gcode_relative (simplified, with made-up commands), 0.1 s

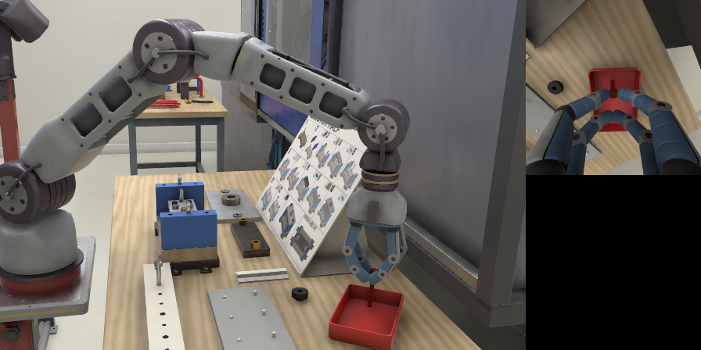R 893 -358 935, 0 0 -100, 83 -56 0, 10, tips 19 -12 146, 18 14 146, -18 5 146, -18 -8 146. Base. Camera 504 -1166 1353, 23 93 -28, 97 -23 2

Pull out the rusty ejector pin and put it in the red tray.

G91 G1 X0.1 Y-0.6 Z-3.2 A0.0 B0.0 C0.0 S0.0
